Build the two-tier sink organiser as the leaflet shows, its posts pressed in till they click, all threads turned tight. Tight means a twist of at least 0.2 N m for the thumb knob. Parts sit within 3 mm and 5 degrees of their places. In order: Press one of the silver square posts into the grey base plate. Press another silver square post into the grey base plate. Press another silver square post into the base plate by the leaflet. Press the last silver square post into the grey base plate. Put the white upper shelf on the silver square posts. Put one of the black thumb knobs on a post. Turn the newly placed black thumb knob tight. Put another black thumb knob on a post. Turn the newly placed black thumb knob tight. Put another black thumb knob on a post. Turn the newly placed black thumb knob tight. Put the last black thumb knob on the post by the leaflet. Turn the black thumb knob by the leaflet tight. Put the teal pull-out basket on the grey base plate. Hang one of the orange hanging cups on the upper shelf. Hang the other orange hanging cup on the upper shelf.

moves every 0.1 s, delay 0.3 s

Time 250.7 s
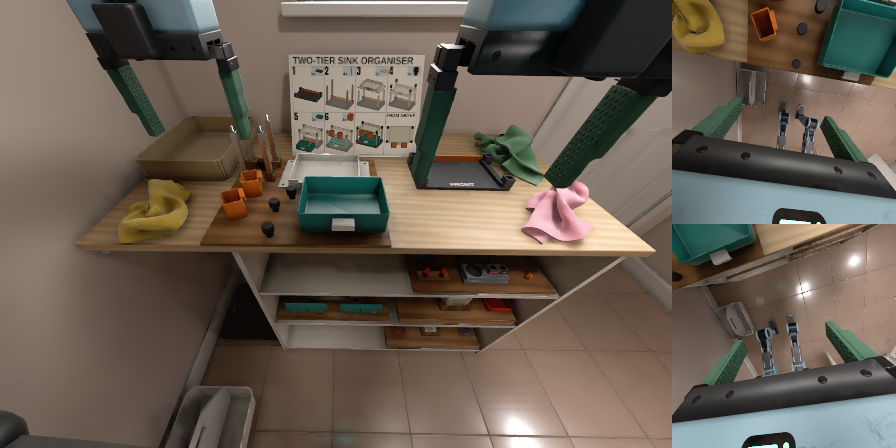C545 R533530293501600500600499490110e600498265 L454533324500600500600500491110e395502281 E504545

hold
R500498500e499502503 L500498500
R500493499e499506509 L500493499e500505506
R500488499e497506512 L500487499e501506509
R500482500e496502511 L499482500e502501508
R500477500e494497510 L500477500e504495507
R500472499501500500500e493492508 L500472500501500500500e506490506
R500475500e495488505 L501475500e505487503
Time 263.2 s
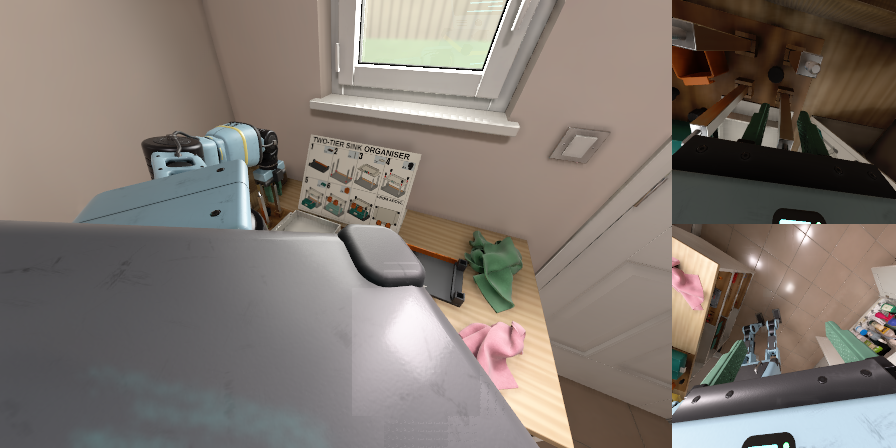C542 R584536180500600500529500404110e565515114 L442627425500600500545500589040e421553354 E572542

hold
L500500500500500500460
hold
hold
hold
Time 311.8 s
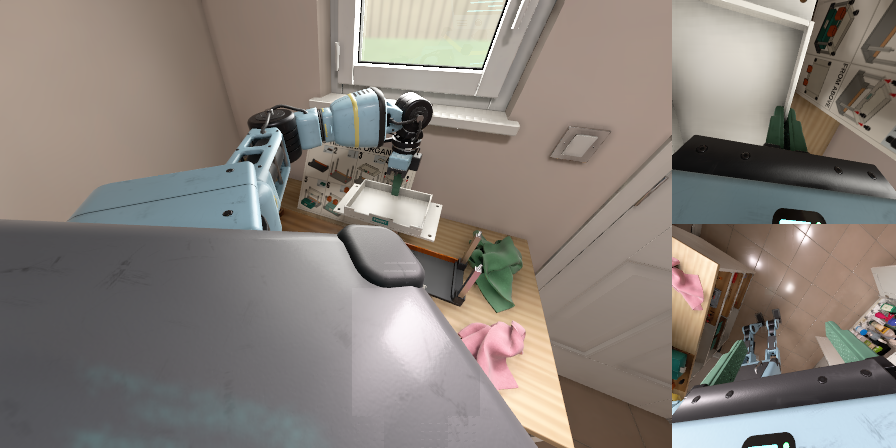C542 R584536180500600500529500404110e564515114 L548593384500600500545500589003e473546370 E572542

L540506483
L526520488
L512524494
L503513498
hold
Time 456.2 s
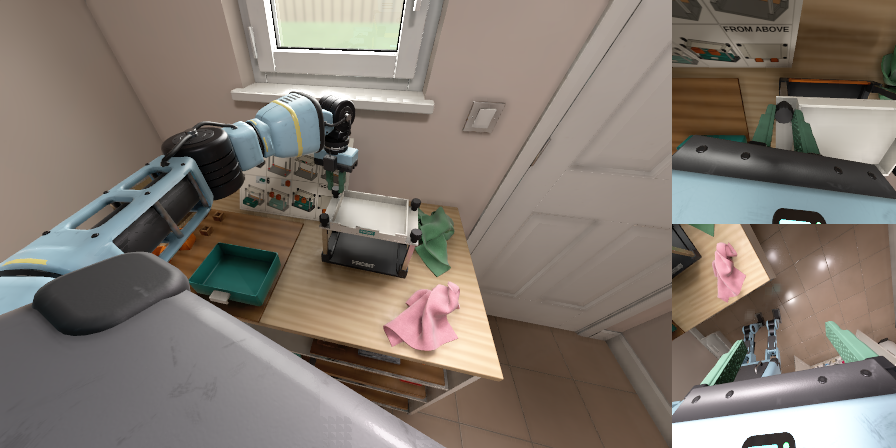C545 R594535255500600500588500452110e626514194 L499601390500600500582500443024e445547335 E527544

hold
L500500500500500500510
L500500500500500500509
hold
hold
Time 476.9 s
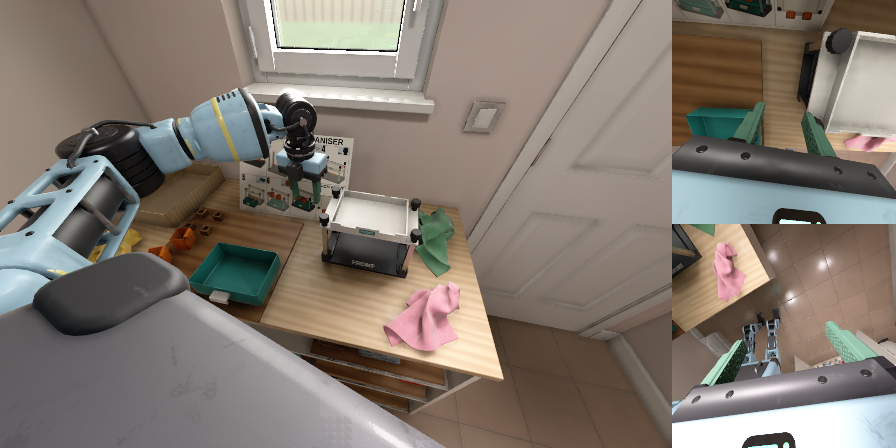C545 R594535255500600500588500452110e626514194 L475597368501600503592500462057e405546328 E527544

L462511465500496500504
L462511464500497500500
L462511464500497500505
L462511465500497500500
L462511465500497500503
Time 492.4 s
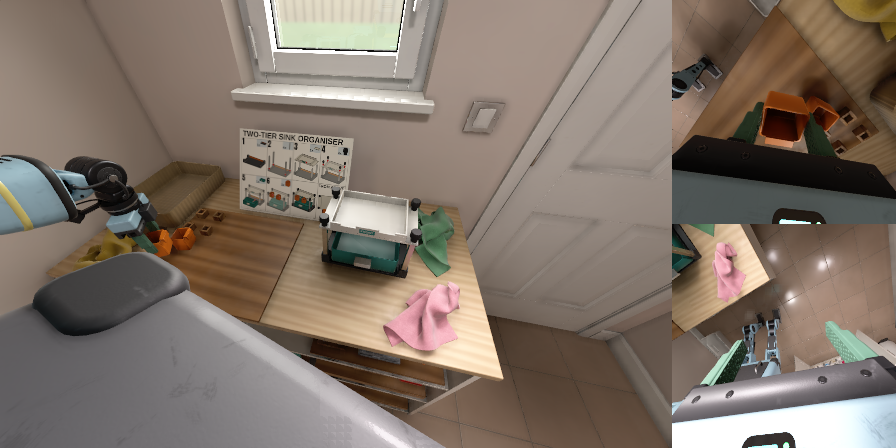C545 R594535255500600500588500452110e626514194 L380617352500600500468500595053e360545281 E527544

L554489496499490499500
L553489496499490500500
L552489495500490500500
L553489495500490500500
L553489495500490500500
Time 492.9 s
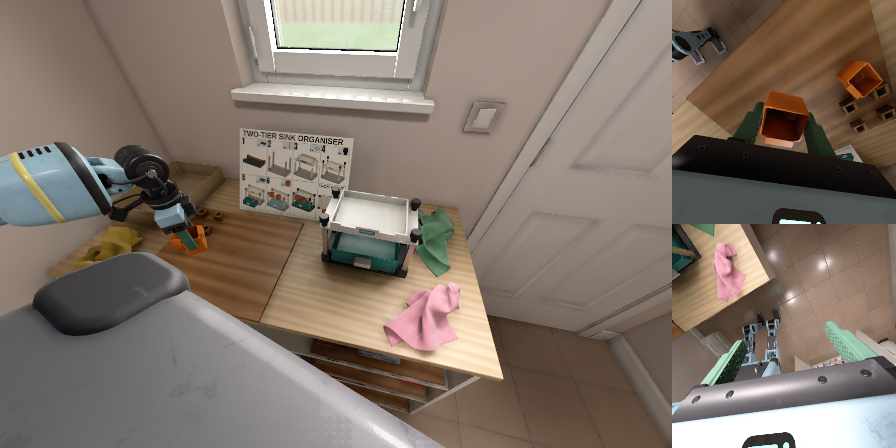C544 R593535255500600500588500452110e626514194 L410611350500600500451500587053e364546290 E527544

L553489496500490499500
L552489496500490499500e525500532
L553489496500490500500
L554488496500490500500
L553489495499490499500
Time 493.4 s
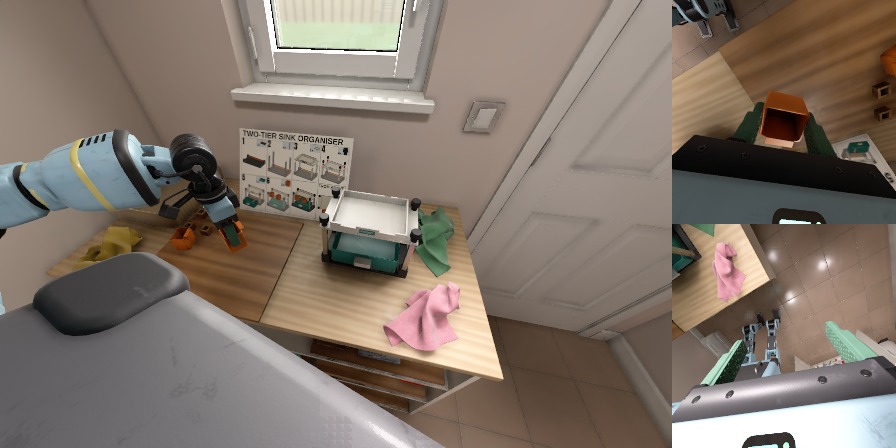C545 R593535255500600500588500452110e626514194 L438606347500600500435500576053e375548306 E527544

L552489496500490499500
L552489496500490500500
L553489495500490500500e546495527
L553489495500490500500e546493523
L552488496500490500500
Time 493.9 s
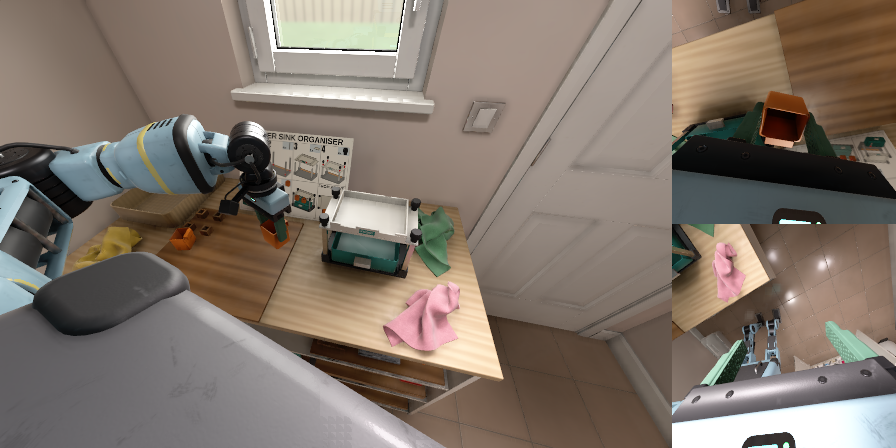C545 R594535255500600500588500452110e626514194 L467600344500600500422500563053e396548324 E527544

L553488496500490499500
L553489495500490499500
L553489495500490500500
L553489495500490500500
L552490495500490499500
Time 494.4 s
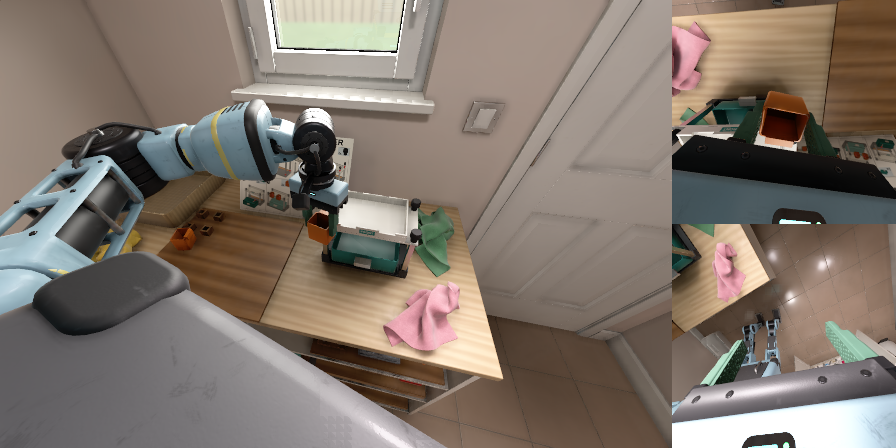C545 R594536255500600500588500452110e626514195 L496594342500600500411500546053e422545334 E527544

L550492496500491499500e549491499
L540505497501493500500
L528521498501495500500
L513532499500497499500
L503531500
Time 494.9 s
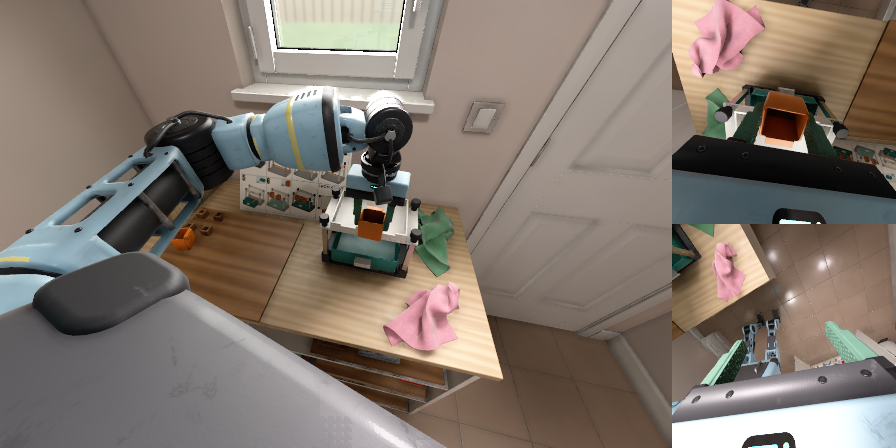C545 R594536255500600500588500452110e626514194 L524589339500600500405500530053e449542334 E527544

L499521500
hold
hold
hold
L501505503499500502500
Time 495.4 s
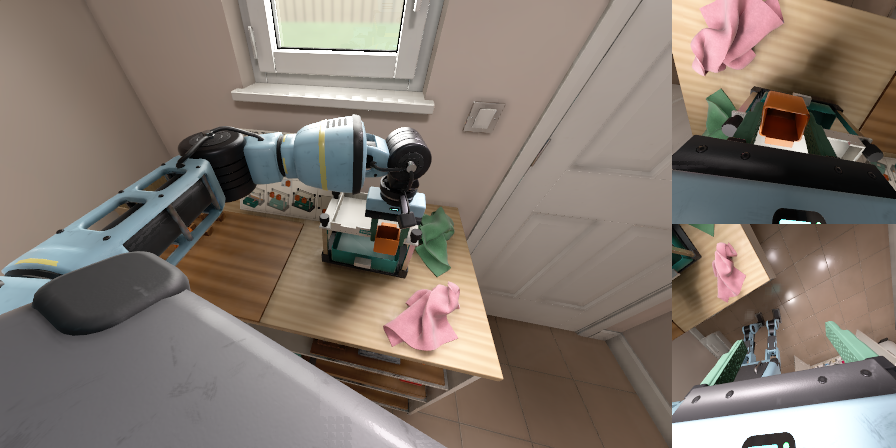C545 R594536255500600500588500452110e626514194 L529602338501600500404501526053e452548334 E527544

L501510505498501502500
L501512504498501502500
L501510502
L500510501
L500510500
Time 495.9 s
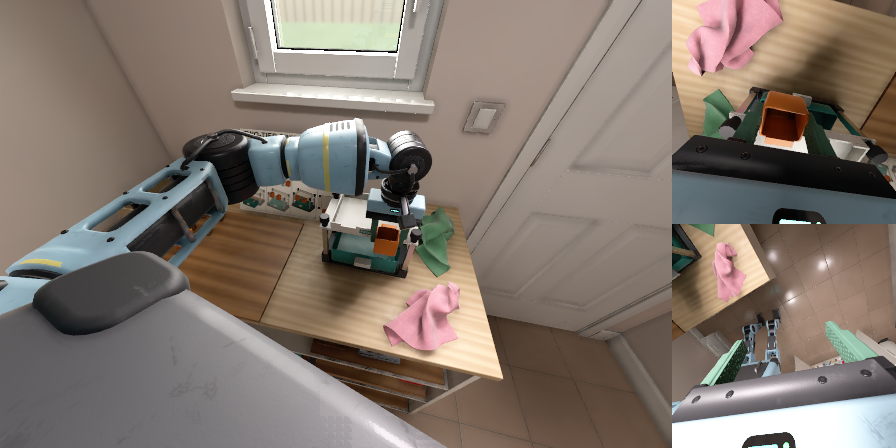C545 R594536255500600500588500452110e626515194 L529605340498600498404499527053e453550334 E527544

L500510500499500500500
L500509500
L500505500
hold
hold
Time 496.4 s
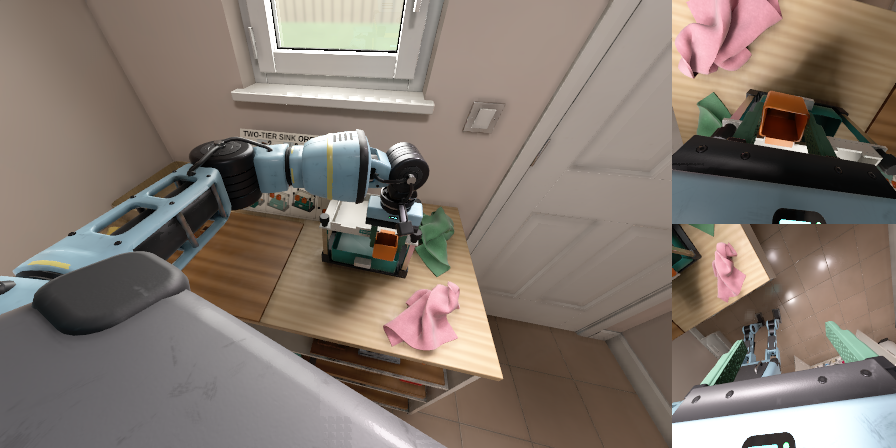C545 R594536255500600500588500452110e626514195 L529610340498600497404499527053e454552333 E527544

L499504500500500501521
hold
hold
hold
L500495499
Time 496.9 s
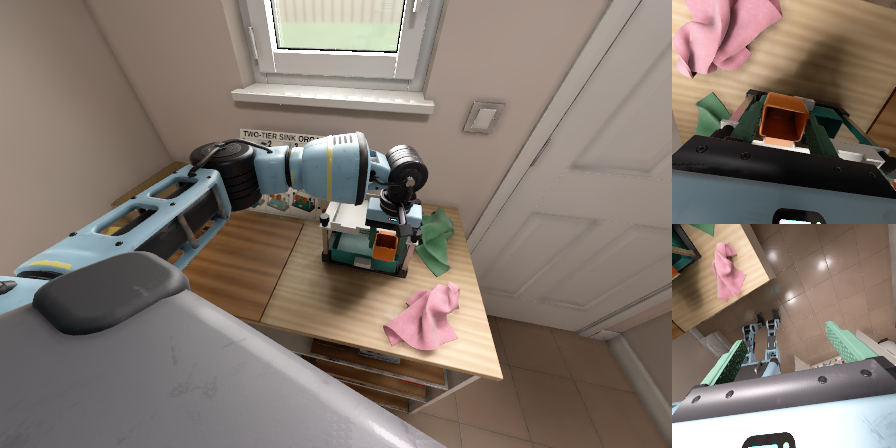C544 R594536255500600500588500452110e626515195 L529611340498600498404498527071e454553333 E527544

L499477500499501500500
L495460501
L479463505500505500500
L462477508500509500500
L452492511500511499500
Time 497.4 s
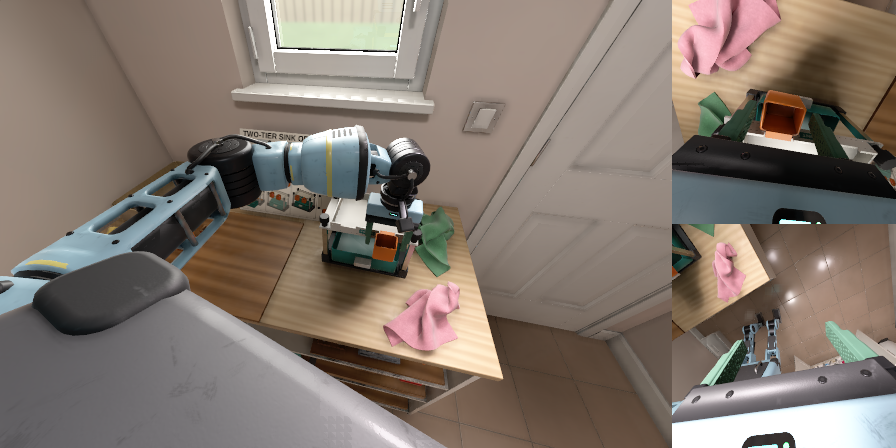C545 R594536255500600500588500452110e626514194 L528602340498600497404498528074e453548334 E527544

L449500512500512499500
L447504512500513500500
L448505512500512500500
L447505512500512500500e452500491
L447505511500512500500e453499488
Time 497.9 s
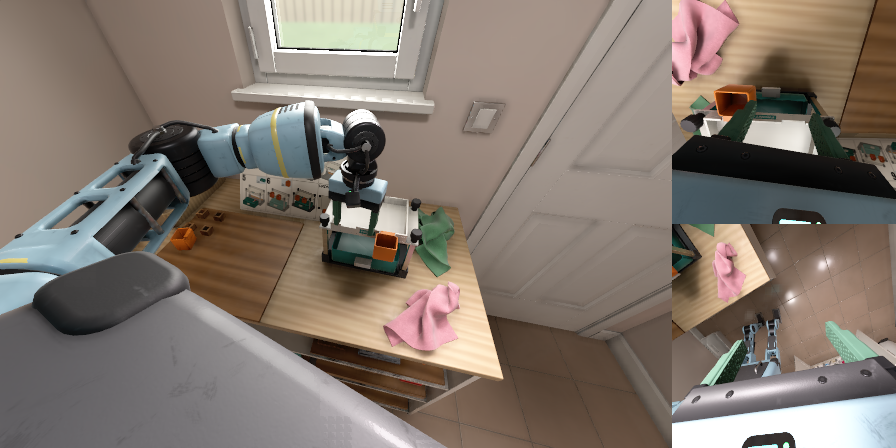C545 R594536255500600500588500452110e626515194 L504597346498600498412499547074e429547335 E527544

L447505511500513500500e455500485
L448504512500512500500
L447505512500512500500
L448505512500512500500
L447505512500513500500
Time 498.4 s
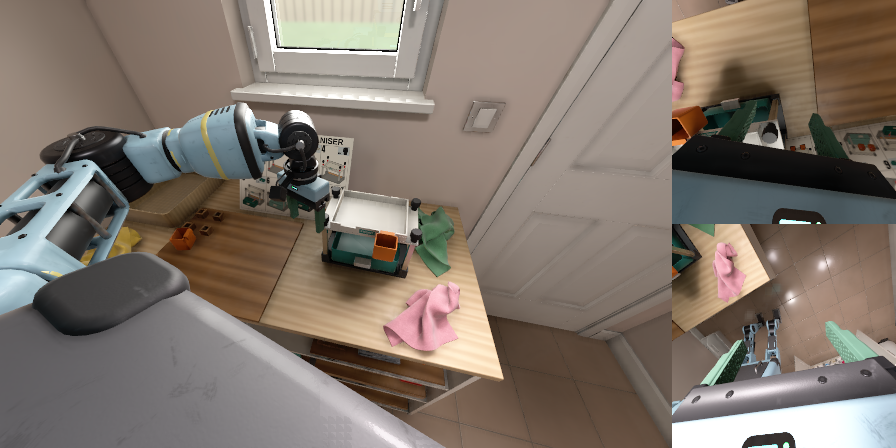C545 R594535255500600500588500452110e626514194 L475599352499600499425500566074e403547328 E527544

L448505512500513500500
L448505512500512500500
L448504511501512500497
L447504512501512500500
L448505512500512500500
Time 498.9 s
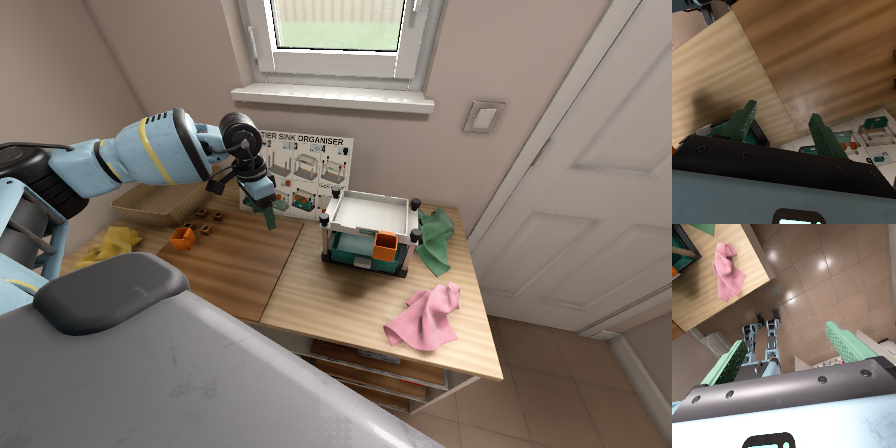C545 R594535255500600500588500452110e626514194 L447602359499600499442500582074e384548316 E527544

L448505512500513500500
L448504512500513500500
L447505511500512500500
L448505511501512500500
L448504512501513500500
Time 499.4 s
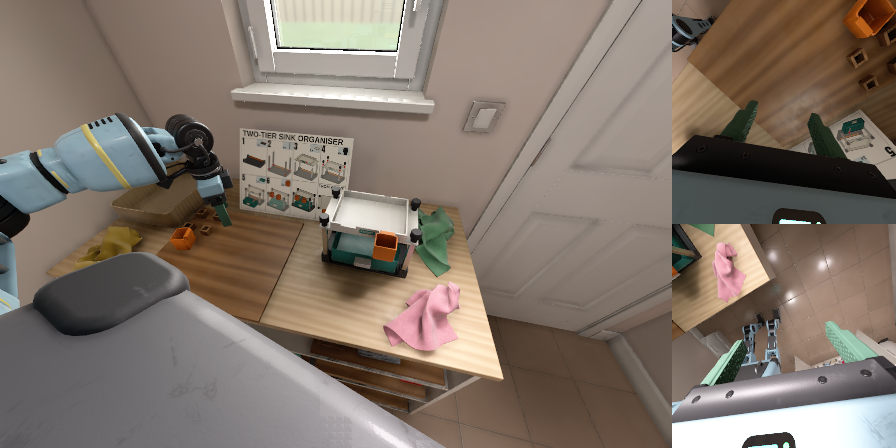C545 R594535255500600500588500452110e626514194 L418604366499600499463500593071e373547304 E527544

L448505512500513500500
L448505512500512500500
L450507511501512500500
L456513510501511500500
L464521508500509500500
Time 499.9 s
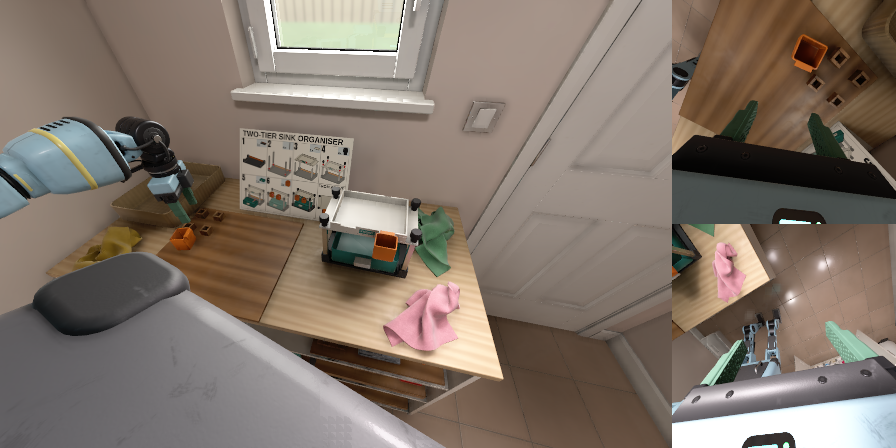C545 R594535255500600500588500452110e626514194 L390607372500600499485501599071e369547299 E527544

L477529506500505501500
L490531503501502501500
L497521501
L499507500
hold
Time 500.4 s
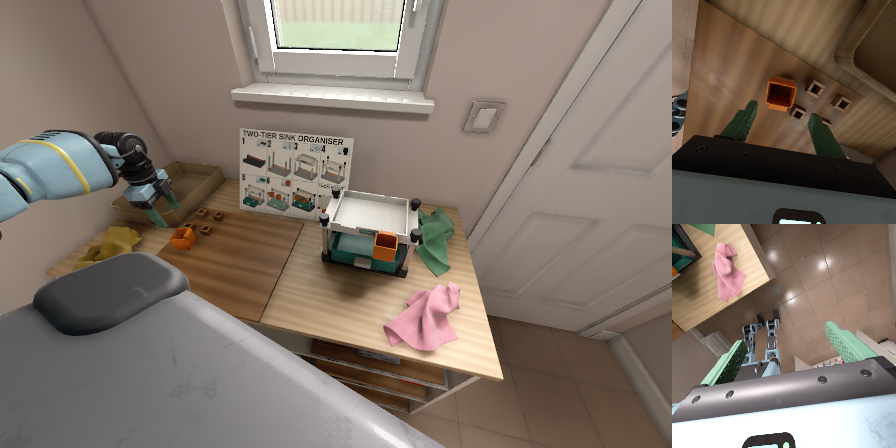C545 R594535255500600500588500452110e626514194 L374619376500600500498500600071e370549300 E527544

hold
L501514496
L501528493500499500500
L501530494
L501524498
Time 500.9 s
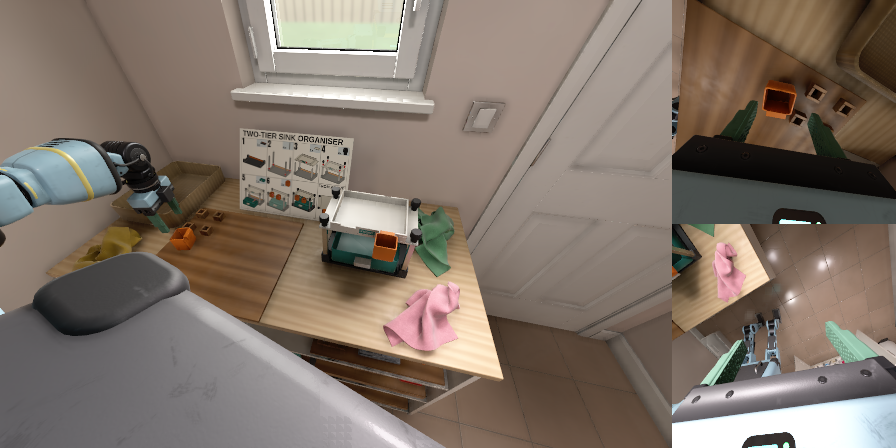C544 R594535255500600500588500452110e626514194 L374623376500600500498500600071e370550301 E527544

L500521500
L500520500
L500513500
hold
hold
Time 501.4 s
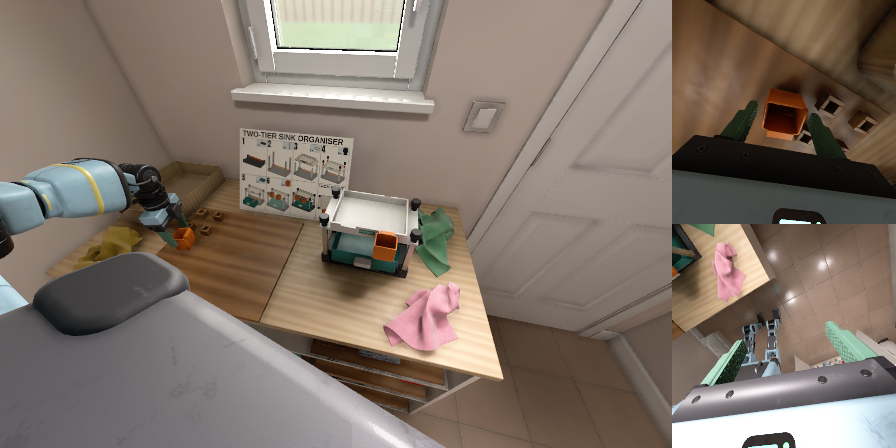C545 R594535255500600500588500452110e626514194 L374636374500600500497500600071e372553302 E527544

hold
L500500500500500500460
L500500500500500500460
L500500500500500500460
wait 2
L500500500500500500460
L500500500500500500490
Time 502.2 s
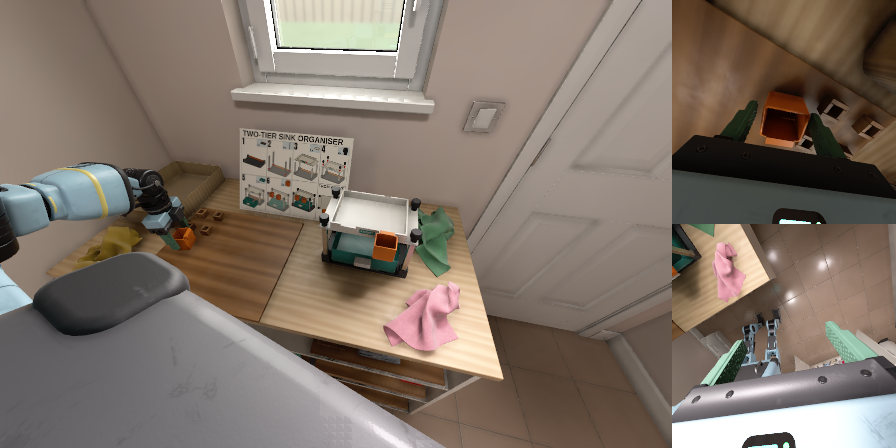C545 R594535255500600500588500452110e626514194 L374637374500600500497500600059e372553303 E527544

L500500500500500500490
L501487500500500500490
L502465499500499500500
L512454497500496500500
L528459494499492500500
L542470491499489500500
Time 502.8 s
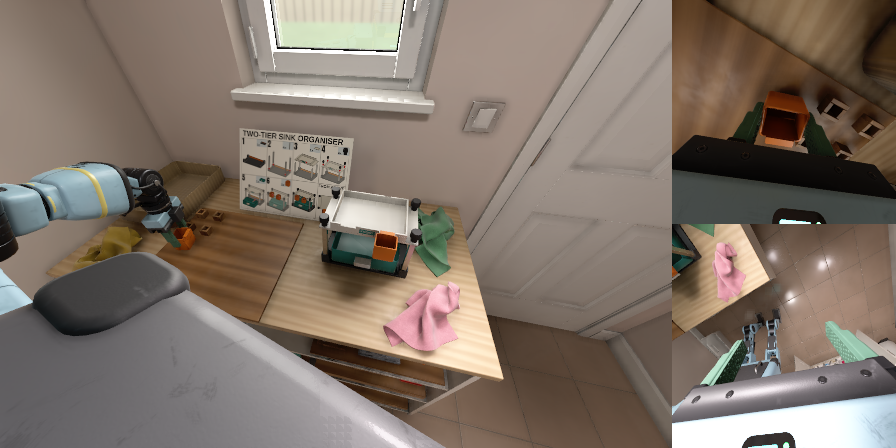C545 R594535255500600500588500452110e626514194 L374633374500600500497500600053e370551300 E527544

L549480490499487500500
L552485489500485499500
L553487489500485499500
L552486489499485499500
L553486489499485500500
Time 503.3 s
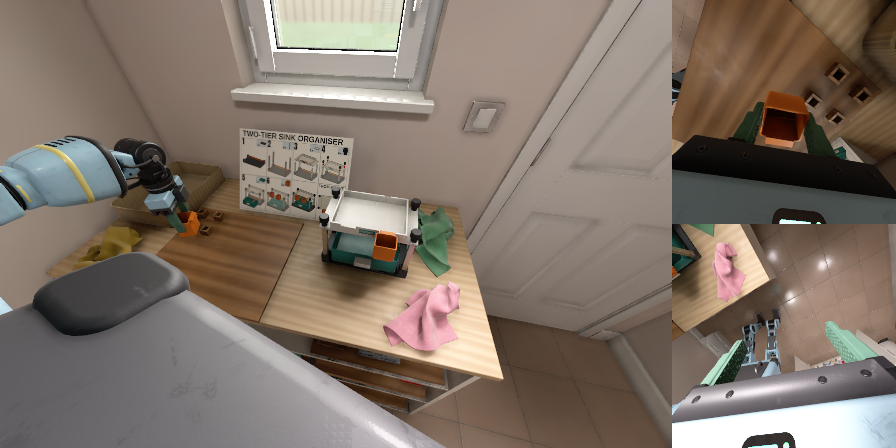C545 R594535255500600500588500452110e626514194 L393616370499600500479500598053e368548298 E527544

L554486489500485500500
L554486489500485500500
L554486488500485500500e516499520
L554486489499485499500e519498522
L553485489500485499500e522502523
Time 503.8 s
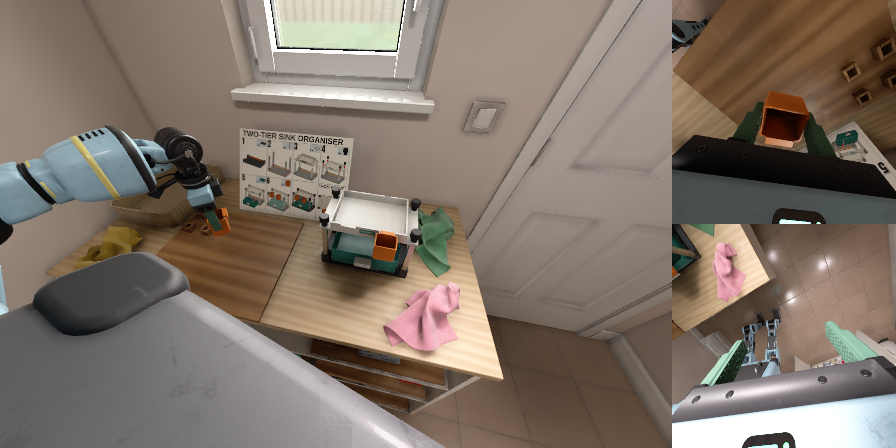C545 R594535255500600500588500452110e626514194 L422608363500600501452499588053e374550305 E527544

L553487488499485500500e525504524
L553487489499485500500
L553486489500485500500
L553486488500485500500
L554485489500485499500
